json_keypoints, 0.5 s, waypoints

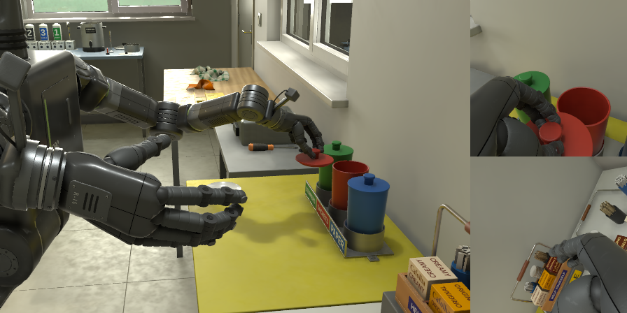R 383 -469 461, 64 76 -8, 70 -63 -34, 96, tips 15 -12 123, 21 106 124, 4 106 125, -13 107 122, -28 104 102. L 621 297 212, 50 -17 -85, -54 -83 -16, 15, tips 15 -31 123, 24 -62 126, 5 -61 124, -10 -42 56, -22 -42 51. Base. Camera 433 -979 662, -2 94 -34, 100 1 0
{"right": {"points": [306.2, -560.5, 470.6, 342.9, -432.7, 480.4, 424.1, -505.7, 441.1], "thumb": [14.9, -12.0, 123.1], "index": [21.1, 105.6, 124.2], "middle": [3.9, 106.3, 125.3], "ring": [-12.6, 106.7, 121.6], "little": [-28.2, 104.4, 102.2]}, "left": {"points": [561.2, 316.9, 314.4, 611.6, 282.5, 209.6, 630.5, 311.5, 215.0], "thumb": [14.9, -31.3, 123.4], "index": [24.1, -61.7, 125.5], "middle": [5.5, -60.9, 124.2], "ring": [-10.4, -42.1, 56.1], "little": [-22.0, -42.0, 50.9]}, "base": [0.0, 0.0, 0.000]}

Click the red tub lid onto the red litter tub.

{"right": {"points": [307.3, -560.7, 470.0, 343.9, -432.9, 479.7, 425.2, -505.8, 440.5]}, "left": {"points": [656.2, 328.8, 318.1, 712.6, 302.0, 215.1, 723.6, 318.8, 218.7], "thumb": [18.5, -56.0, 114.4], "index": [21.0, -46.5, 120.0], "middle": [5.3, -50.3, 119.6], "ring": [-10.2, -41.9, 56.4], "little": [-21.3, -41.2, 51.6]}, "base": [0.0, 0.1, 0.000]}
